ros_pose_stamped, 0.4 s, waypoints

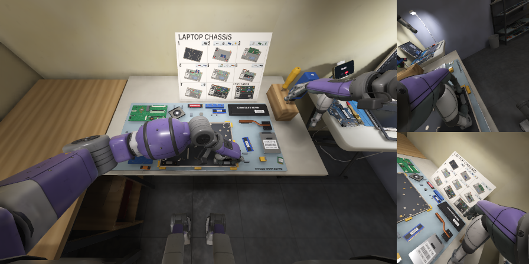R 429 -334 205, 0 0 -100, 94 33 0, 96, tips 15 -12 123, 21 106 124, 4 106 125, -13 107 122. L 309 -116 18, -14 -2 -99, -2 100 -2, 21, tips 16 -22 107, 17 -70 108, 6 -45 63, -11 -43 56. Base. Head 0 60. Camera 150 0 544, 50 0 -87, 0 -100 0
right_pose: {position: {x: 0.4294, y: -0.3342, z: 0.2055}, orientation: {x: -0.577, y: -0.816, z: -0.001, w: 0.002}}
right_gripper: {position: 0.0960}
right_thumb: {thumb_x: 0.0150, thumb_y: -0.0121, thumb_z: 0.1230}
right_index: {index_x: 0.0211, index_y: 0.1057, index_z: 0.1242}
right_middle: {middle_x: 0.0040, middle_y: 0.1064, middle_z: 0.1253}
right_ring: {ring_x: -0.0125, ring_y: 0.1068, ring_z: 0.1216}
left_pose: {position: {x: 0.3088, y: -0.1156, z: 0.0178}, orientation: {x: 0.009, y: -0.997, z: 0.010, w: 0.071}}
left_gripper: {position: 0.0207}
left_thumb: {thumb_x: 0.0160, thumb_y: -0.0220, thumb_z: 0.1068}
left_index: {index_x: 0.0170, index_y: -0.0700, index_z: 0.1084}
left_middle: {middle_x: 0.0062, middle_y: -0.0453, middle_z: 0.0626}
left_ring: {ring_x: -0.0108, ring_y: -0.0430, ring_z: 0.0558}
base: {forward: 0.0000, left: 0.0000, turn_left: 0.000}
head: {pan: -0.001, tilt: 1.048}

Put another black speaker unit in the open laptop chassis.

right_pose: {position: {x: 0.4297, y: -0.3342, z: 0.2052}, orientation: {x: -0.577, y: -0.816, z: -0.001, w: 0.002}}
right_thumb: {thumb_x: 0.0149, thumb_y: -0.0120, thumb_z: 0.1231}
right_index: {index_x: 0.0211, index_y: 0.1056, index_z: 0.1242}
right_middle: {middle_x: 0.0039, middle_y: 0.1063, middle_z: 0.1253}
right_ring: {ring_x: -0.0126, ring_y: 0.1067, ring_z: 0.1216}
left_pose: {position: {x: 0.3087, y: -0.1157, z: 0.0136}, orientation: {x: 0.009, y: -0.997, z: 0.011, w: 0.070}}
left_gripper: {position: 0.0222}
left_thumb: {thumb_x: 0.0159, thumb_y: -0.0204, thumb_z: 0.1068}
left_index: {index_x: 0.0167, index_y: -0.0716, index_z: 0.1081}
left_middle: {middle_x: 0.0063, middle_y: -0.0450, middle_z: 0.0628}
left_ring: {ring_x: -0.0108, ring_y: -0.0430, ring_z: 0.0557}
base: {forward: -0.0001, left: 0.0000, turn_left: 0.000}
head: {pan: -0.002, tilt: 1.047}
